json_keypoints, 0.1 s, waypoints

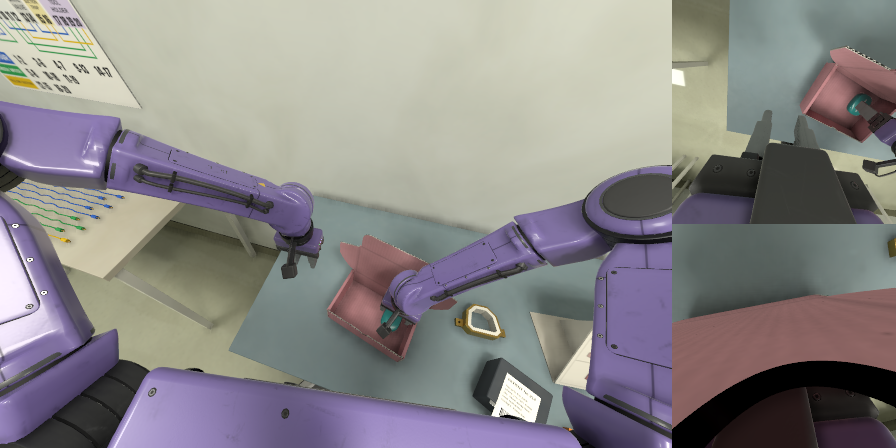R 345 -141 74, 10 -5 -99, -42 -91 0, 65. L 393 120 247, 5 -1 -100, -13 -99 0, 34. Base. Camera 125 9 749, 61 7 -79, 12 -99 0
{"right": {"points": [332.7, -135.1, 193.6, 362.5, -101.9, 74.3, 326.8, -179.5, 74.4]}, "left": {"points": [386.0, 120.7, 366.9, 389.0, 93.1, 247.1, 396.0, 146.7, 247.1]}, "base": [0.0, 0.0, 0.000]}

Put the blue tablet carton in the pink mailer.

{"right": {"points": [310.0, -192.8, 232.3, 328.5, -157.5, 112.2, 294.9, -230.5, 112.5]}, "left": {"points": [385.5, 119.8, 367.1, 389.1, 92.3, 247.3, 396.0, 145.9, 247.4]}, "base": [-0.1, 0.0, 0.000]}
